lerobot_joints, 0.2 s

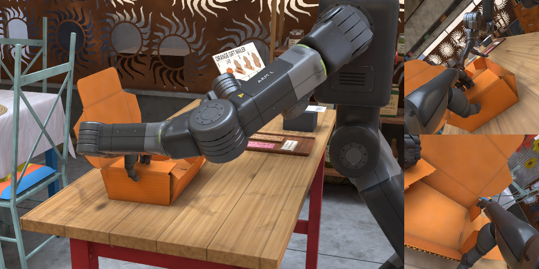R joints 32 16 -59 107 -4 -91 64, 446 -28 70, 12 -2 -99, 99 -8 12, 96, tips 14 -35 107, 21 126 109, 4 130 109, -12 125 109, -29 120 89. L joints 48 41 -53 61 125 -78 -96, 480 199 86, -2 -45 -89, 7 89 -45, 46, tips 15 -16 124, 21 -76 125, 5 -77 126, -13 -77 122, -28 -79 109. Torso joints 357. Base. Camera -70 1402 574, 29 -91 -29, -95 -31 0
{"right_j1.pos": 32.5, "right_j2.pos": 15.9, "right_j3.pos": -59.4, "right_j4.pos": 107.3, "right_j5.pos": -3.9, "right_j6.pos": -90.8, "right_j7.pos": 63.9, "right_grip.pos": 100, "right_thumb_x.pos": 14.4, "right_thumb_y.pos": -35.4, "right_thumb_z.pos": 107.2, "right_index_x.pos": 20.9, "right_index_y.pos": 126.4, "right_index_z.pos": 109.3, "right_middle_x.pos": 3.9, "right_middle_y.pos": 129.8, "right_middle_z.pos": 108.6, "right_ring_x.pos": -12.5, "right_ring_y.pos": 125.1, "right_ring_z.pos": 109.2, "right_little_x.pos": -29.3, "right_little_y.pos": 120.2, "right_little_z.pos": 88.5, "left_j1.pos": 48.1, "left_j2.pos": 40.6, "left_j3.pos": -52.8, "left_j4.pos": 61.0, "left_j5.pos": 125.0, "left_j6.pos": -78.0, "left_j7.pos": -95.8, "left_grip.pos": 48, "left_thumb_x.pos": 15.3, "left_thumb_y.pos": -16.2, "left_thumb_z.pos": 124.2, "left_index_x.pos": 21.0, "left_index_y.pos": -76.5, "left_index_z.pos": 125.2, "left_middle_x.pos": 4.5, "left_middle_y.pos": -77.4, "left_middle_z.pos": 125.7, "left_ring_x.pos": -12.6, "left_ring_y.pos": -76.9, "left_ring_z.pos": 121.7, "left_little_x.pos": -27.6, "left_little_y.pos": -79.1, "left_little_z.pos": 109.3, "t1.pos": 357.1, "forward.pos": 0.0, "left.pos": 0.0, "turn_left.pos": 0.0}

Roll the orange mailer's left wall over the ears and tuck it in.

{"right_j1.pos": 32.7, "right_j2.pos": 15.7, "right_j3.pos": -59.0, "right_j4.pos": 106.9, "right_j5.pos": -3.0, "right_j6.pos": -91.2, "right_j7.pos": 63.5, "right_grip.pos": 100, "right_thumb_x.pos": 14.6, "right_thumb_y.pos": -29.4, "right_thumb_z.pos": 112.2, "right_index_x.pos": 20.8, "right_index_y.pos": 124.4, "right_index_z.pos": 110.7, "right_middle_x.pos": 3.7, "right_middle_y.pos": 126.6, "right_middle_z.pos": 111.3, "right_ring_x.pos": -12.5, "right_ring_y.pos": 122.2, "right_ring_z.pos": 111.3, "right_little_x.pos": -28.2, "right_little_y.pos": 119.2, "right_little_z.pos": 90.6, "left_j1.pos": 48.1, "left_j2.pos": 40.6, "left_j3.pos": -52.8, "left_j4.pos": 60.7, "left_j5.pos": 125.1, "left_j6.pos": -78.2, "left_j7.pos": -96.0, "left_grip.pos": 47, "left_thumb_x.pos": 15.5, "left_thumb_y.pos": -16.3, "left_thumb_z.pos": 124.2, "left_index_x.pos": 20.9, "left_index_y.pos": -76.2, "left_index_z.pos": 125.3, "left_middle_x.pos": 4.6, "left_middle_y.pos": -76.7, "left_middle_z.pos": 125.3, "left_ring_x.pos": -12.6, "left_ring_y.pos": -77.0, "left_ring_z.pos": 121.7, "left_little_x.pos": -27.6, "left_little_y.pos": -79.3, "left_little_z.pos": 109.3, "t1.pos": 357.0, "forward.pos": 0.1, "left.pos": 0.0, "turn_left.pos": 0.0}
